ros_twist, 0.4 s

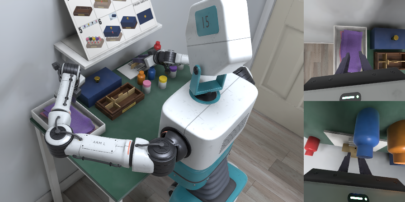R 675 -378 58, 85 -6 -53, 7 100 -1, 30. L 602 150 141, 30 -12 -95, 10 -98 15, 37. Base. Camera -263 754 1194, 41 -58 -70, -76 -64 8

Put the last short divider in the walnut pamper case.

right_twist: {linear: {x: -0.028, y: 0.002, z: 0.055}, angular: {x: 0.00, y: 0.00, z: 0.00}}
right_gripper: {position: 0.000}
left_twist: {linear: {x: 0.000, y: 0.000, z: 0.000}, angular: {x: 0.00, y: 0.00, z: 0.00}}
left_gripper: {position: 0.037}
cmd_vel: {linear: {x: 0.000, y: 0.000}, angular: {z: 0.000}}
